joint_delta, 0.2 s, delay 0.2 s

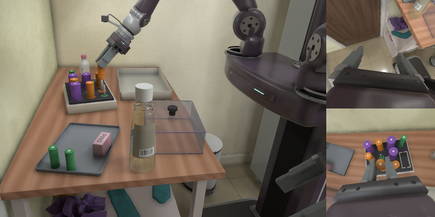R joints 25 29 21 101 109 23 44, 556 -330 158, 66 9 -74, 14 -99 0, 27. L joints 71 24 23 122 75 45 6, 294 402 131, 63 -27 -73, -50 -86 -11, 94. Torso joints 656. Camera 591 657 440, -25 -87 -43, -97 25 5

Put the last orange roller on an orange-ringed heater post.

R498505523485532504467495
